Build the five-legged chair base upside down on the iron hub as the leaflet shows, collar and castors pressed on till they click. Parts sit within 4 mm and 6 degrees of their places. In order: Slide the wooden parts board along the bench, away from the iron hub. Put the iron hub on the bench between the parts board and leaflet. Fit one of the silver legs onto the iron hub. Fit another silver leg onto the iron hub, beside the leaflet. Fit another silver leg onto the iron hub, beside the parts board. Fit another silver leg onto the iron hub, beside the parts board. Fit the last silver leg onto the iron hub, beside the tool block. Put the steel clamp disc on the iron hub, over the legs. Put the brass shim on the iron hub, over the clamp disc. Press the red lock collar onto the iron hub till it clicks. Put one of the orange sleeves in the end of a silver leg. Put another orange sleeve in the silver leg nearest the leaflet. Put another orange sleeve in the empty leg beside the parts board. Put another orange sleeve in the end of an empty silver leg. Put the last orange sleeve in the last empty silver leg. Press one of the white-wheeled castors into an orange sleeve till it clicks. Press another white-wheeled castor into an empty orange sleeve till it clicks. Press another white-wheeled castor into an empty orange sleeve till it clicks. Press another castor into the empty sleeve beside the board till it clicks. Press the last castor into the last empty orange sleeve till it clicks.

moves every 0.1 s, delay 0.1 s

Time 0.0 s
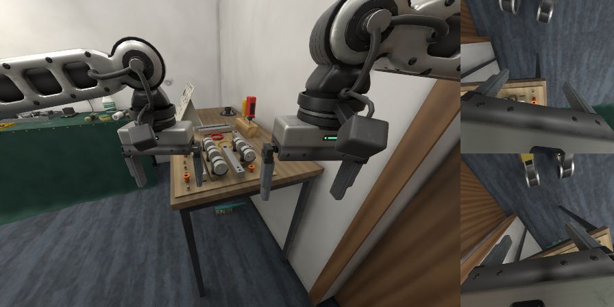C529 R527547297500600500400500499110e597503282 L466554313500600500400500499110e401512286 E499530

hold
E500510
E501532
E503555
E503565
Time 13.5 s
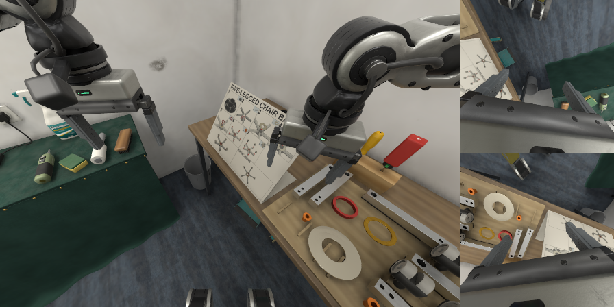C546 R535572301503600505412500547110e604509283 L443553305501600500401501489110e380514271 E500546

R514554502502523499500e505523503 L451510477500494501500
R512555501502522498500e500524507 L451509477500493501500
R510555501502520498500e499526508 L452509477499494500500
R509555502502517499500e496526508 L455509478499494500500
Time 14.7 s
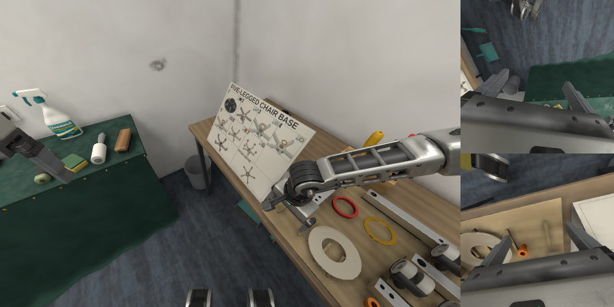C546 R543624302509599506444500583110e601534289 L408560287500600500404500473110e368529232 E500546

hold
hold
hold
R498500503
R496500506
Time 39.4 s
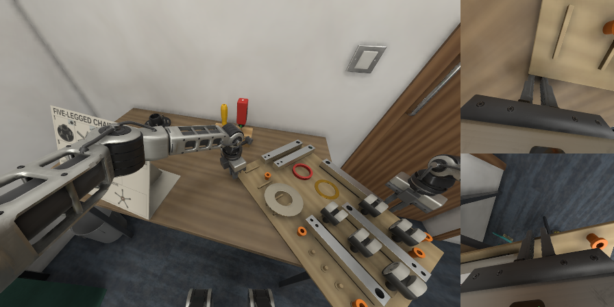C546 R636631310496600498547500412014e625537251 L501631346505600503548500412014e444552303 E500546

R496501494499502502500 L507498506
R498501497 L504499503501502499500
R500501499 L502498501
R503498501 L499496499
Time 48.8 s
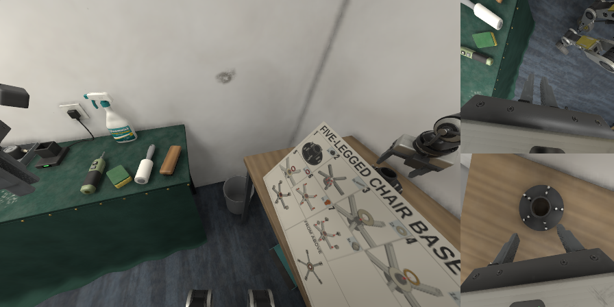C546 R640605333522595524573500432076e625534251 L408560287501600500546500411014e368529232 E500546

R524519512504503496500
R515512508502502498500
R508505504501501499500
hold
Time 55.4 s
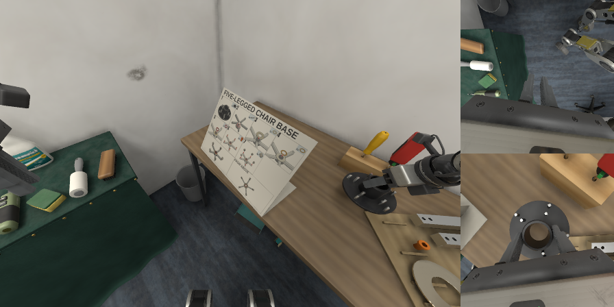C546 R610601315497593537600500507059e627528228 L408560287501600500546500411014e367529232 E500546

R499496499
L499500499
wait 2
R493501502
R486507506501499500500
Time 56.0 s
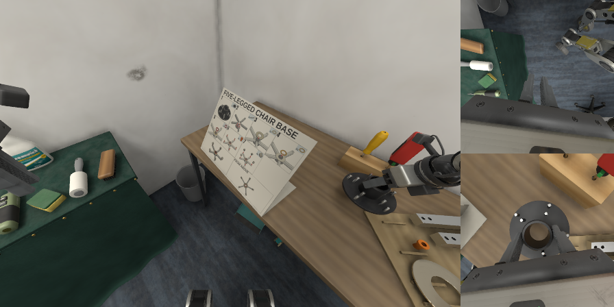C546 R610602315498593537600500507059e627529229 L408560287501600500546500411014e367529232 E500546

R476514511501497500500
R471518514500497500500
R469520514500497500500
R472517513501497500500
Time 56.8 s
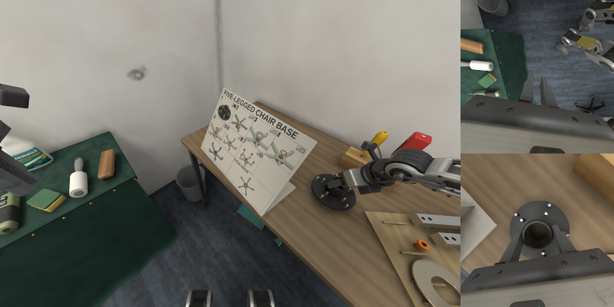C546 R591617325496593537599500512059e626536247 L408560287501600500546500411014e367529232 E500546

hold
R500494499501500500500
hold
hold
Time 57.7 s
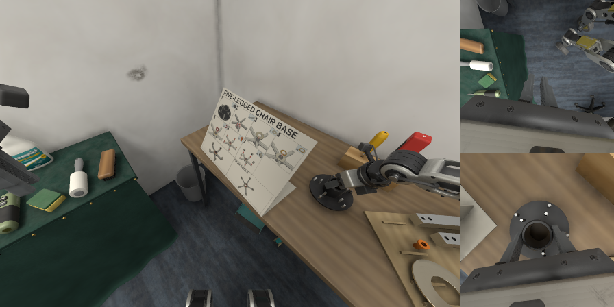C546 R591619325495593537599500513059e626537248 L408560287501600500546500411014e367529232 E500546

R500501500
R499501499
hold
hold
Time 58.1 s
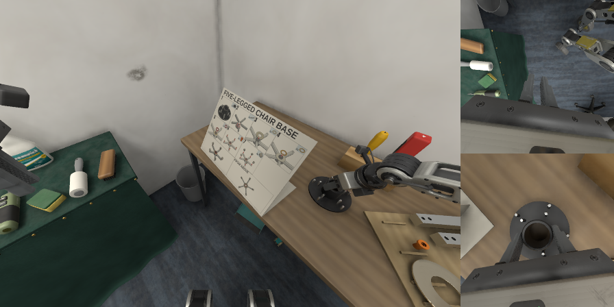C546 R591621325495593537599500513058e625537249 L408560287501600500546500411014e367529232 E500546

hold
R499499495
R499500493
hold
hold
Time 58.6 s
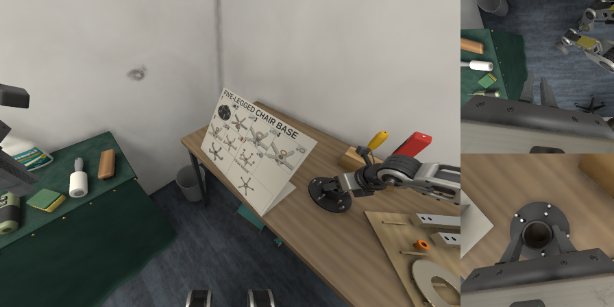C546 R591621325495592538599500513059e626537248 L408560287501600500546500411014e367529232 E500546

hold
hold
R500496499500500500500
hold
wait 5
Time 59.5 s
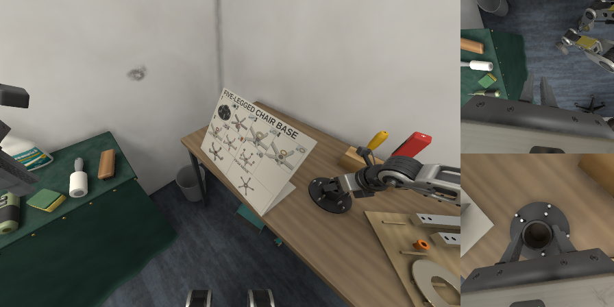C546 R591621324495592538599500513059e626537247 L408560287501600500546500411014e367529232 E500546

hold
R500499500500500500517
hold
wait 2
R500500498
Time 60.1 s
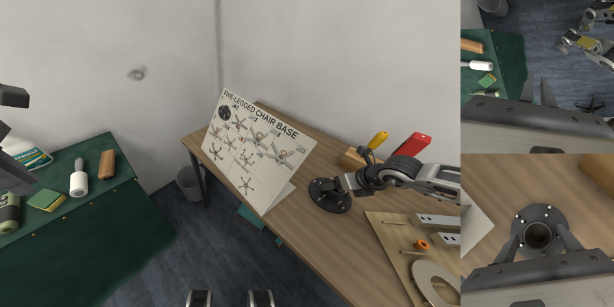C546 R591620325495592539599500513076e626537248 L408560287501600500546500411014e368529232 E500546

R499491497499500500500
R502480497499503500500
R514474495498514500500
R527475493496526500500
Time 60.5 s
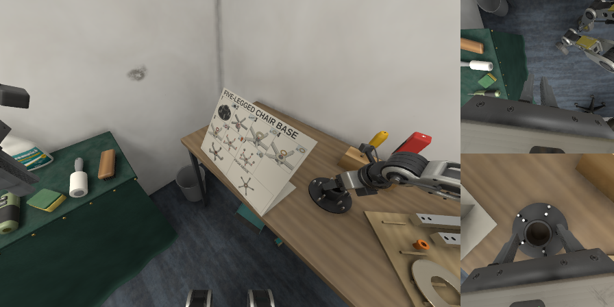C546 R592615324497593538600500509076e627535244 L408560287501600500546500411014e368529232 E500546

R533482490495533501500
R535489489494536501500
R537494488494537501500
R536496488495538502500
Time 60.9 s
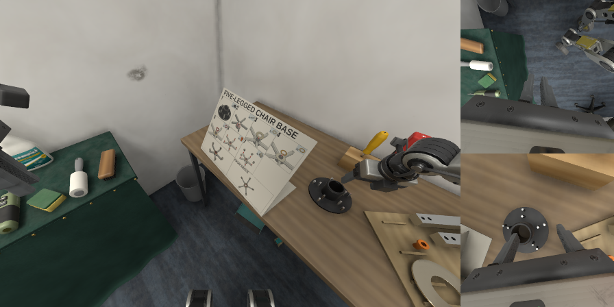C546 R607608320512595528592500460076e627533241 L408560287501600500546500411014e368529232 E500546

R536498488495538503500
R535499488496537504500
R534499488497537504500
R533498488497537504500
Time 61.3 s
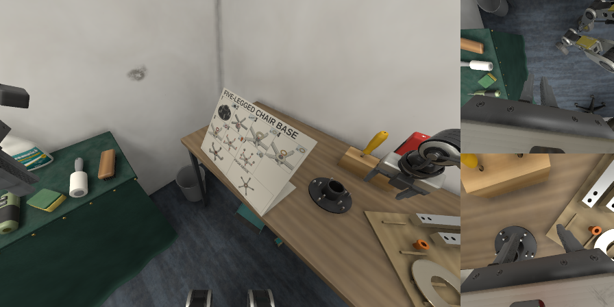C546 R622607314519597513556500417076e627532240 L408560287501600500546500411014e368529232 E500546

R533498489497537505500
R533499489498537505500
R532499489500537505500
R532498490501537505500
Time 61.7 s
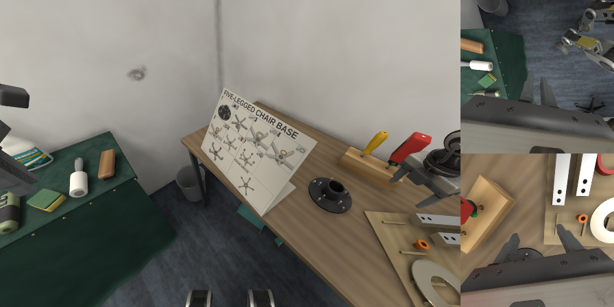C546 R636606309514599500503499400076e627532240 L408560287501600500546500411014e368529232 E500546

R532498490501537505500
R532498490501537505500
R531498491502536504500
R529499492503533503500
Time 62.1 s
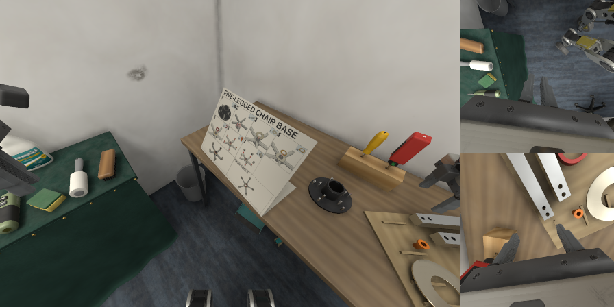C546 R650605305505600496450499414076e627532241 L408560287501600500546500411014e368529232 E500546

R524499494503527503500
R518499496502520502500
R511499497501513501500
R507499498501507500500
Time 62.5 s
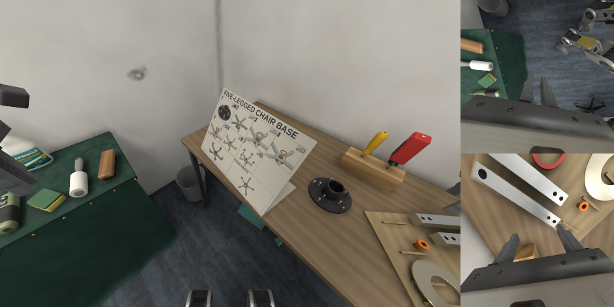C546 R659605303500600498422499438076e627533241 L408560287501600500546500411014e368529232 E500546

R503500499501503500500
R501500500500501500500
hold
hold
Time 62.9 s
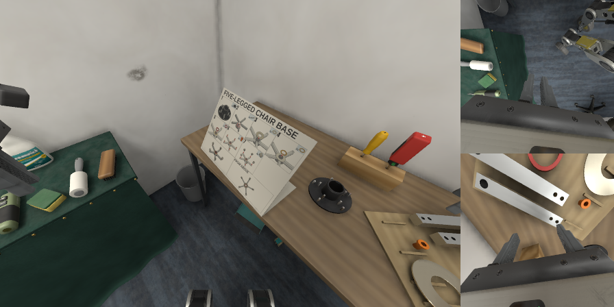C546 R661605302500600499419499442076e627533241 L408560287501600500546500411014e368529232 E500546

hold
hold
R500501501
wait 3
B500500494
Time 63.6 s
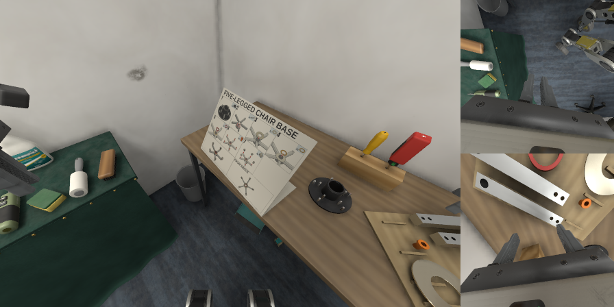C546 R661605303500600499419499442076e627533242 L408560287501600500546500411014e368529232 E500546

B500500479
R501500499 B501500463
L501500501 B501500455
B501500459
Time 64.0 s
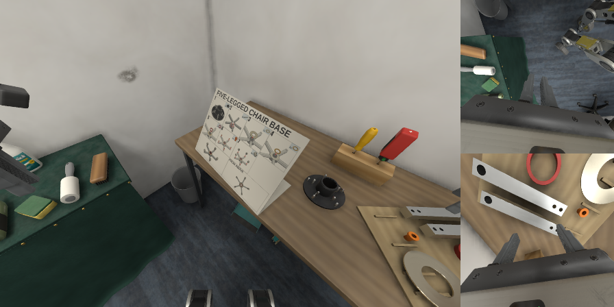C546 R661605302500600499419499442076e628533239 L408560287501600500546500411014e368529235 E500546

L500500500 B500500474
B502500488
R499500501 L499500499 B507500488
B515500475
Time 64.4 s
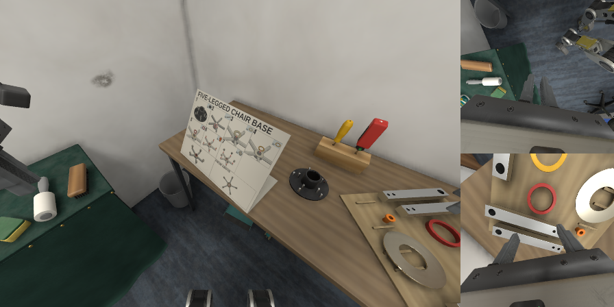C545 R661605303500600499419499442076e627533242 L408560287501600500546500411014e368529234 E500546

R501501500 B523499460
L501500502 B530498447
B535498438
L501500501 B539498431
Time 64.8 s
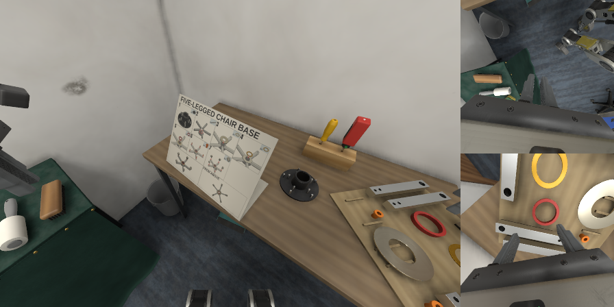C546 R661605302500600499419499442076e628533240 L408560287501600500546500411014e368529238 E500546

R500500499 B541498427
B542497426
B541497428
B538497432
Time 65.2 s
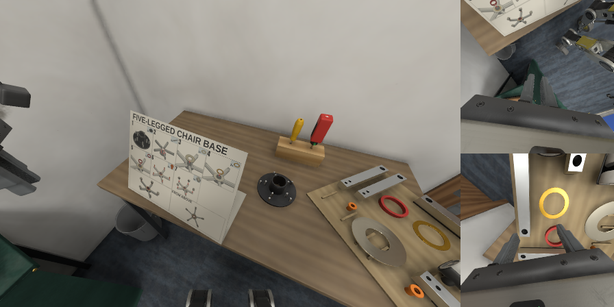C546 R661605302500600499419499442076e628533240 L408560287501600500546500411014e368529238 E500546

L500500500 B533498439
B528498450
R500500500 B521499462
R500500501 L500500499 B514500475
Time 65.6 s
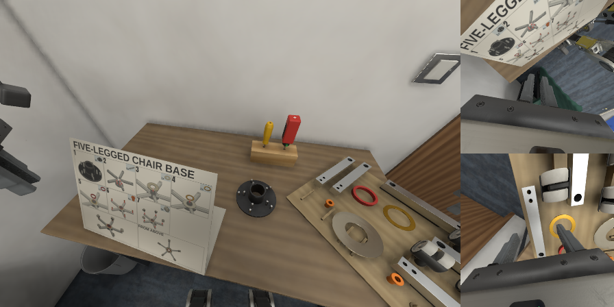C546 R661605302500600499419499442076e627533240 L408560287501600500546499411014e368529235 E500546

B506500489
R499499501 L499500498
R499499501
hold
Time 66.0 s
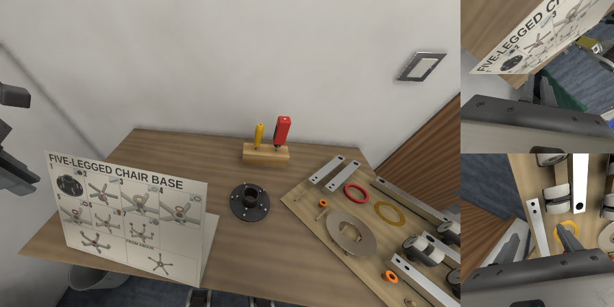C546 R661605303500600499419499442076e627533242 L408560287501600500546500411014e368529232 E500546

hold
hold
hold
R500511500501500500468
R499523501
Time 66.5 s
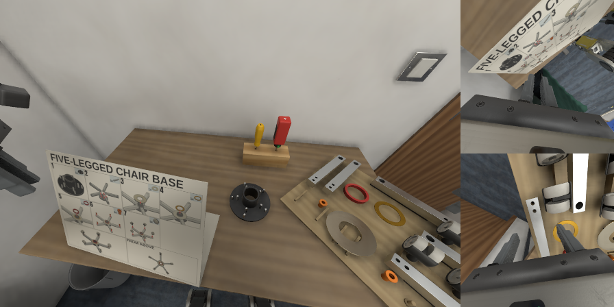C546 R661605303500600499419499442073e627533242 L408560287501600500546500411014e368529232 E500546

R499529501
R500529500
R500529500
R500528500
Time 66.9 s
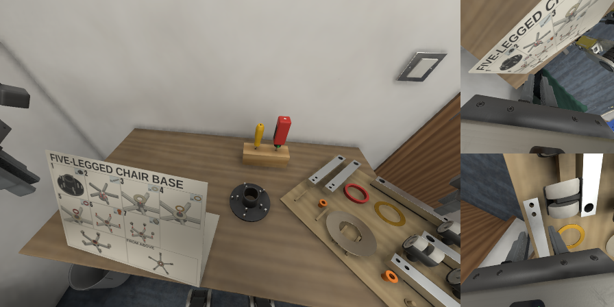C546 R661618303500600500419500442044e626537246 L408560287501600500546500411014e368529232 E500546

R500523500
R500516500
R500508500
R500502500
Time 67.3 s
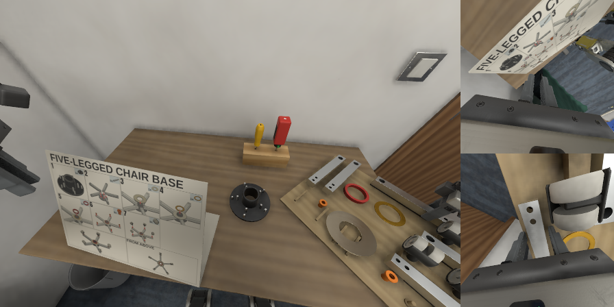C546 R661626303500600500419500442044e625540249 L408560287501600500546500411014e368529232 E500546

hold
hold
R500500500500500500460
R500500500500500500460
R500500500500500500470
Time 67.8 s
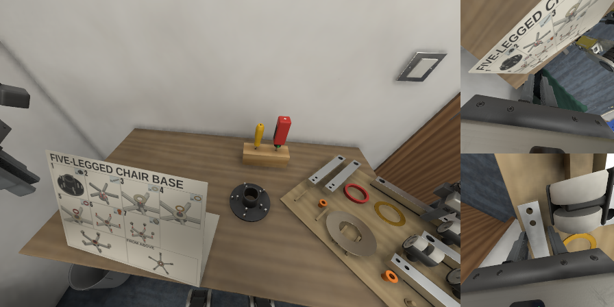C546 R661627303500600500419500442029e625540248 L408560287501600500546500411014e368529232 E500546

hold
R500493500
R500481500
R499466501501500500500
R498452500
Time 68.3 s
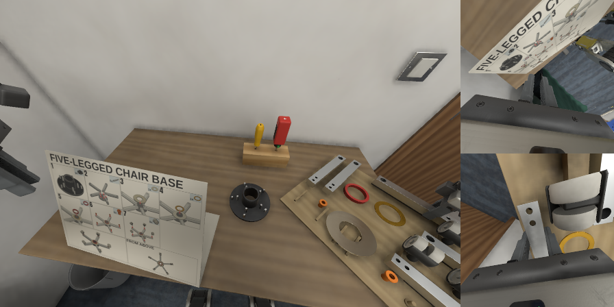C546 R661621303500600499419500441029e626537245 L408560287501600500546500411014e367529232 E500546

R489448499501496500500
R476453499500490500500
R462465498500485500500
R451477498500481501500
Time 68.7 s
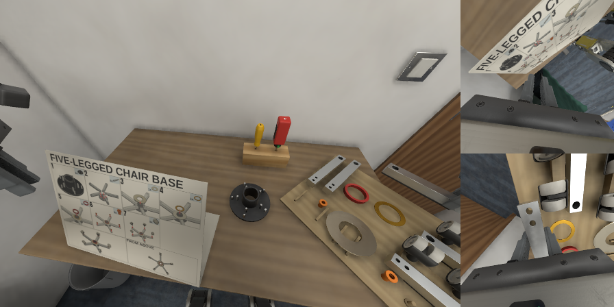C546 R653601303501600500425501434029e628530235 L408560287501600500546500411014e367529232 E500546

R445489497500479501500
R443498497500477501500
R442502497500477501500
R441503498500477501500
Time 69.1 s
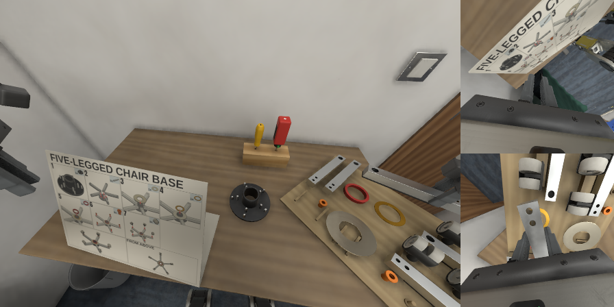C546 R630597301501600500450501413029e628527230 L408560287501600500546500411014e368529232 E500546

R441503498500477501500
R442503497500478502500
R442503497500478502500
R442502497500477501500
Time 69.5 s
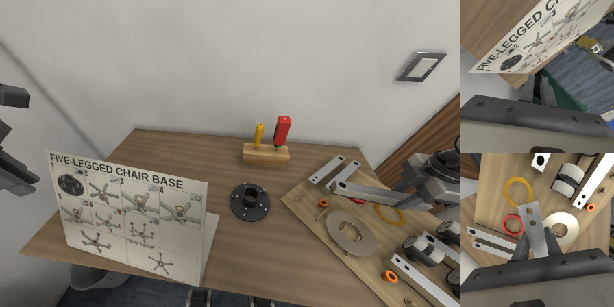C546 R605599300501600500481500402029e628529234 L408560287501600500546500411014e368529232 E500546

R442502498500477500500
R443502497500478501500
R443502497500478501500e495514534
R443502497500478501500
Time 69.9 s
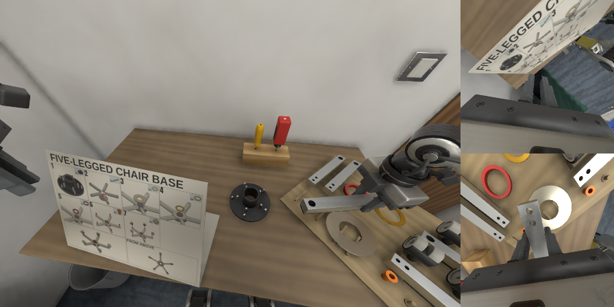C546 R581600299501600501515500401029e626535246 L408560287501600500546500411014e368529232 E500546

R443502498500477501500
R443503497499477501500
R443502497499478501500
R442502496499478501500
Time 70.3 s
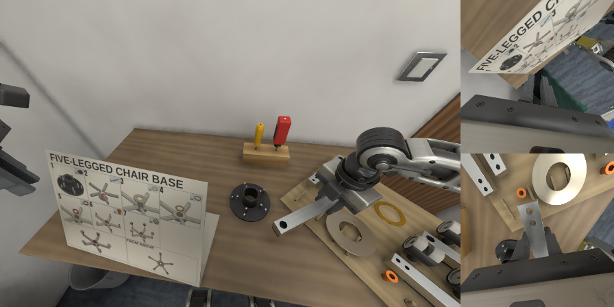C546 R556601297501600500548500412029e618544267 L408560287501600500546500411014e368529232 E500546

R442502497500478501500e462517549
R443502497500478501500e458514546
R443504497500477501500e453513542
R443507497500477501500e449514537
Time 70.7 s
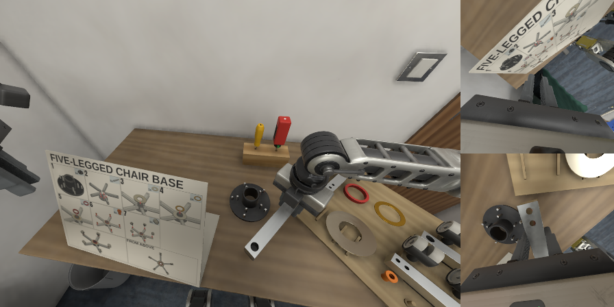C546 R531603296500600500574500433029e600551287 L408560287501600500546500411014e368529232 E500546

R447514497500479501500e450514529
R453524498500482501500
R465530498499486501500
R480531498499492501500
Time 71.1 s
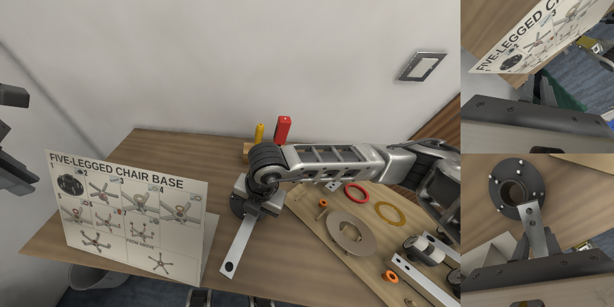C546 R510611295500600501590500457029e580557296 L408560287501600500546500411014e368529232 E500546

R492523499
R498511500
R500502500500500500500
hold
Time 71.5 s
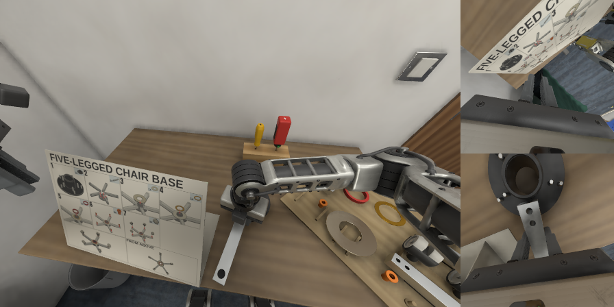C546 R506619295500600501592500461029e578561296 L408560287501600500546500411014e368529232 E500546

hold
hold
R500504500499500500500
R500509499498499501500
R500511499
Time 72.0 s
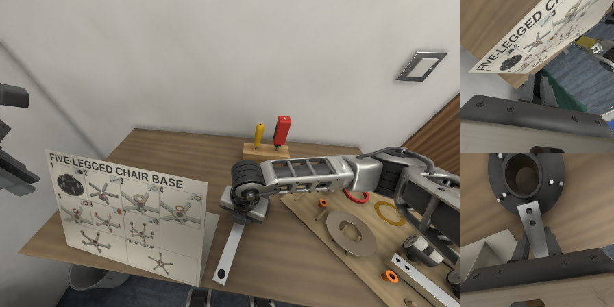C546 R506620295500600500592500462029e578561295 L408560287501600500546500411014e368529232 E500546

R501510500
R501511499
R500512499
R500513500
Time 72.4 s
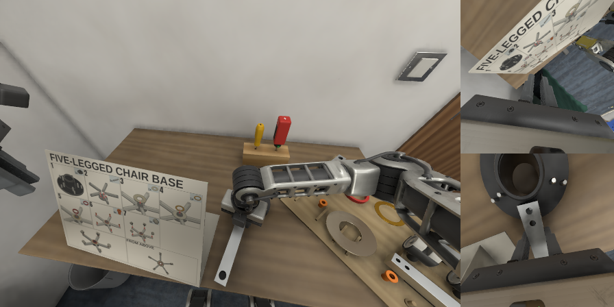C546 R506625295500600499593500462029e578564294 L408560287501600500546500411014e368529232 E500546

R500512500
R500507499
hold
hold
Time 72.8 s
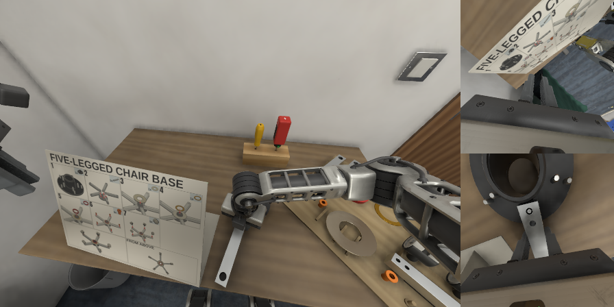C546 R506629295500600499593500462029e578565293 L408560287501600500546500411014e368529232 E500546

R500499500
hold
hold
hold
R500500500500500500514
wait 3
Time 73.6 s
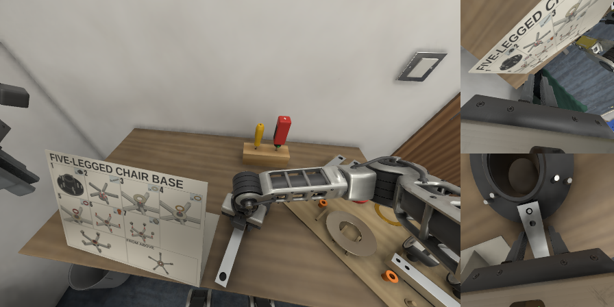C546 R506629295499600499593500462043e578565293 L408560287501600500546500411014e368529232 E500546

R500496500
R500486500
R505475500501502499500
R518468501501507499500
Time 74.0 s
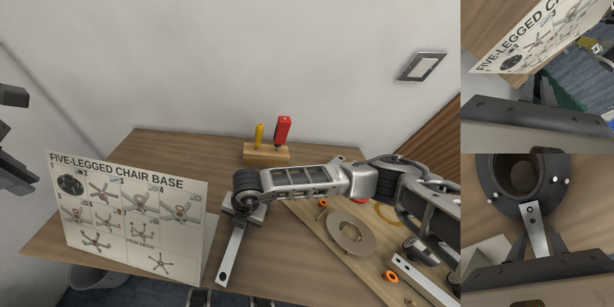C546 R507623295500600500592500461043e579563294 L408560287501600500546500411014e368529232 E500546

R533469503500513500500
R546478505500518500500
R554488505500521500500
R557493505499522500500
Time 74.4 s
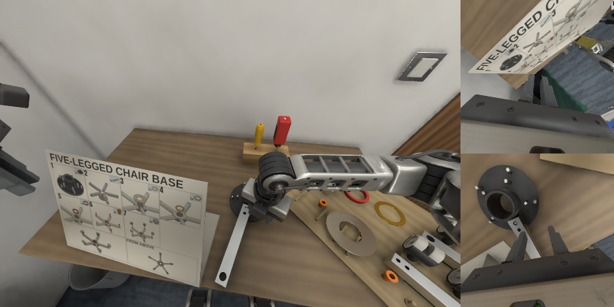C546 R525613296500600501580501440043e597556287 L408560287501600500546500411014e368529232 E500546

R557496504499522500500e547481462
R557497505500522499500e542479460
R558496504500522499500e537478457
R558496502500522500500
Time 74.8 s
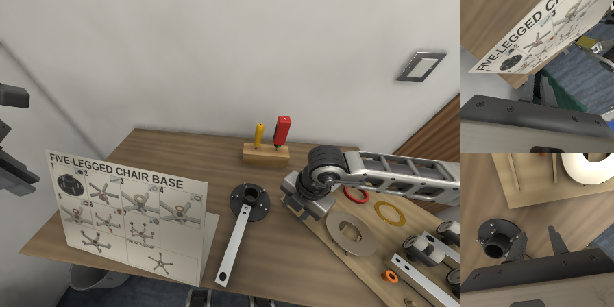C546 R550611298500600500556500417043e616548269 L408560287501600500546500411014e368529232 E500546

R557496501500521500500
R557496500500521500500
R558496499500522500500
R558497498500522499500
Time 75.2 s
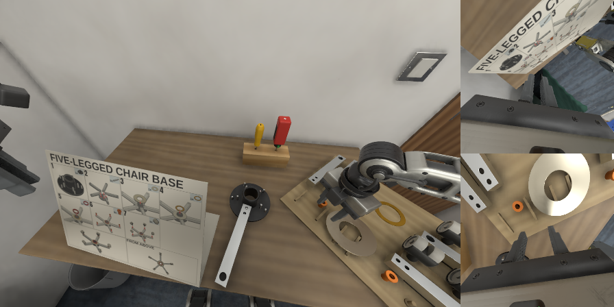C546 R575609298500600500526500404043e626538249 L408560287501600500546500411014e368529232 E500546

R557497497500522499500
R557496496500522500500
R558496494500522500500
R558496494500522500500
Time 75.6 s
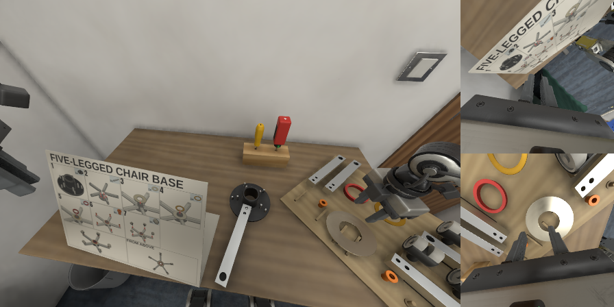C546 R600608297500600500493500400043e628529234 L408560287501600500546500411014e368529232 E500546

R557496494500522500500
R557496493500522500500
R557496492500522499500e499495487
R557496492500522499500e499498489
